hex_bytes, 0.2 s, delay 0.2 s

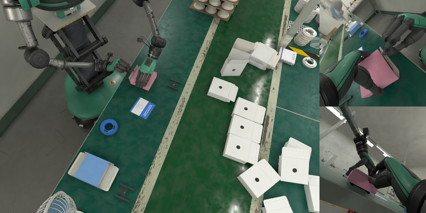R -101 984 804, 89 28 -37, 26 -96 -11, 0, tips 15 39 123, 16 56 124, 6 44 73, -9 40 65, -21 39 59. L -31 1009 780, -7 100 -3, 48 6 88, 96, tips 15 16 120, 21 -113 121, 5 -109 123, -12 -107 121, -28 -104 102. Base. Camera 1039, 5 86 50, 100 -6 0

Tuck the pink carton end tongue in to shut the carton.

800800800800800800FFF7FA79B8287F285C8208008018167FA7FF80C7FF800812800800800800800800000800800800800800800800800800800800800800800800800800800
